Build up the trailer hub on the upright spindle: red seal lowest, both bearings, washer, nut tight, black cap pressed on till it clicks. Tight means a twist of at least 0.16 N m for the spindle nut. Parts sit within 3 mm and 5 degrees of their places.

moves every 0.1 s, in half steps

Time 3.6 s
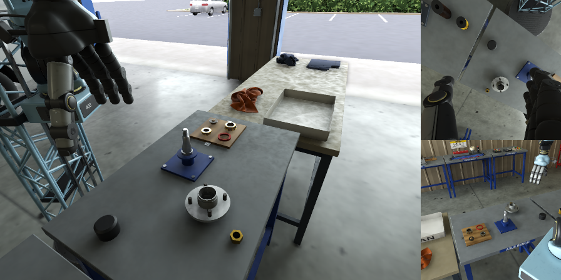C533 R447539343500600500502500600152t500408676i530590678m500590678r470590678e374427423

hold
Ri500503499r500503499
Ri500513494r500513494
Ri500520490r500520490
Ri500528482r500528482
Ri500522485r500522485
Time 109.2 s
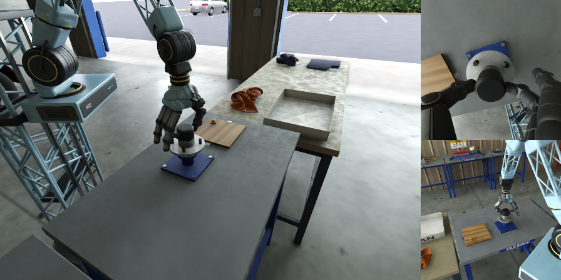C533 R476594416500600500425500434052t500461665i530595676m500536666r470595677e416436460

R500534500m500467487
R500536498
hold
R498526498
hold
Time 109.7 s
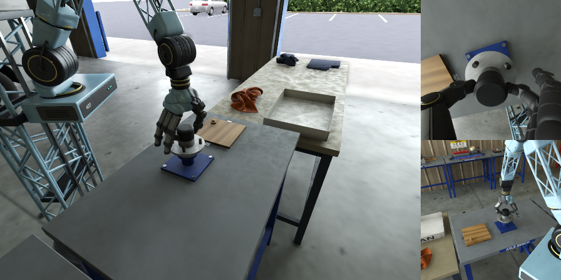C533 R477596416500600500425500434052t500461663i530595676m500536664r470595677e418437460

hold
R498510500
R498502500
R498494500
R498488500
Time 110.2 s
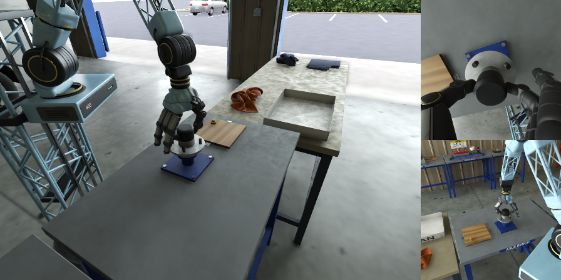C533 R476596416500600500424500434052t500460665i530595676m500536665r470595677e418437460

hold
R498492500
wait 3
Rt500512496m500482494
R498496500t500499500m500499500
R498498500t500499501m500500501
R500498500t500499502m500500502
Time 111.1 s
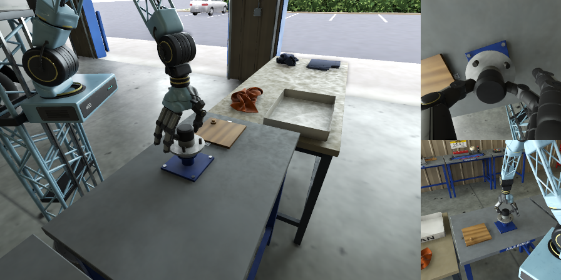C533 R476595416500600500424500434056t500458667i530595676m500537668r470595677e417436460

R500490500t500501502m500500503
R500478500t500501502m500500503
R498454500t500496507i500502499m500504508r500502499
R500430500t500494509i500514492m500507509r500515491
R500408500t500494507i500520489m500506506r500517491
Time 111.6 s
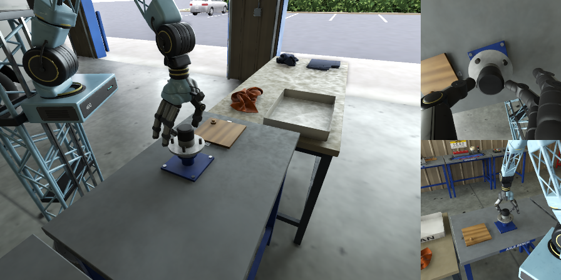C533 R476586416500600500425500434065t500454674i530598675m500543676r470598675e411433461

R500400500t500497503i500518489m500503502r500517490
R498404500i500513491m500501500r500516489
R500416500t500501499i500511492m500501500r500512491
R500440498i500508494m500501500r500510492
R500464500i500506495
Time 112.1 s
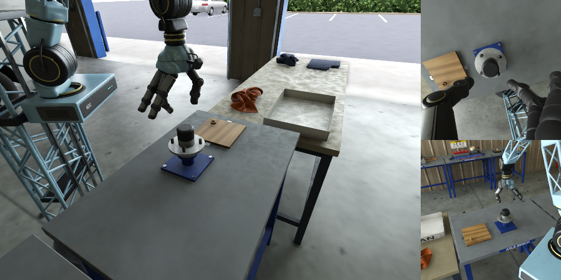C533 R476565416501600500424501434071t500451677i530622660m500546678r470622659e395426462

R500484500i500503497r500502498
hold
Rr500501499
Rr500503497
hold
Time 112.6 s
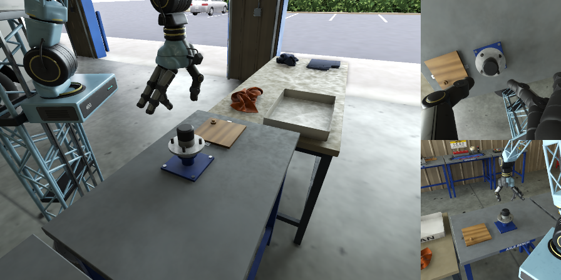C533 R476563416500600500424500434071t500452676i530624657m500546678r470622659e394426462

Rr500503497
Rr500503497
hold
hold
